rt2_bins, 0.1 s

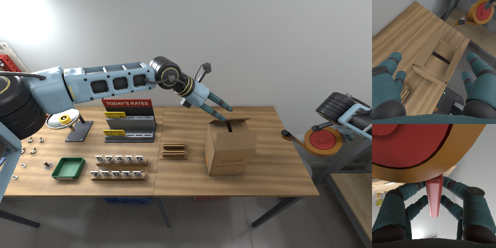R 515 -592 305, 18 -79 -59, 97 6 22, 15, tips 19 -15 130, 19 16 131, -19 16 130, -19 -15 130. L 558 -96 370, 23 -66 -71, -83 -51 21, 105, tips 19 60 131, 19 -60 131, -19 -60 131, -19 60 131. Base. Head 0 48. Camera 134 -3 750, 67 0 -75, 0 -100 0

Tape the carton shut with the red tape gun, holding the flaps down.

0 128 128 128 128 128 128 254 128 128 128 128 128 128 128 128 128 128 128 128 128 128 128 128 128 128 17 128 128 128 128 128 128 128 128 128 128 128 128 128 128 128 128 128
